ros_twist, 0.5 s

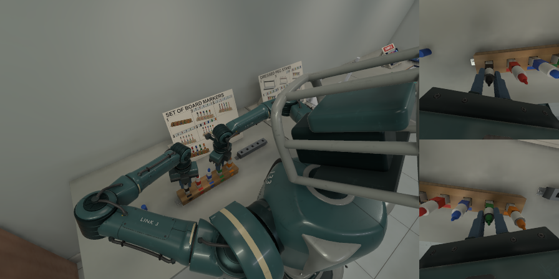R 405 2 103, 1 0 -100, 37 -93 0, 21. L 403 183 102, 0 0 -100, -31 -95 0, 21. Base. Camera -17 331 811, 59 -38 -71, -54 -84 0

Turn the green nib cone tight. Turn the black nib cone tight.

right_twist: {linear: {x: 0.000, y: 0.000, z: -0.001}, angular: {x: 0.00, y: 0.00, z: -2.03}}
right_gripper: {position: 0.016}
left_twist: {linear: {x: -0.001, y: 0.000, z: 0.000}, angular: {x: -0.01, y: 0.00, z: -2.22}}
left_gripper: {position: 0.016}
cmd_vel: {linear: {x: 0.000, y: 0.000}, angular: {z: 0.000}}
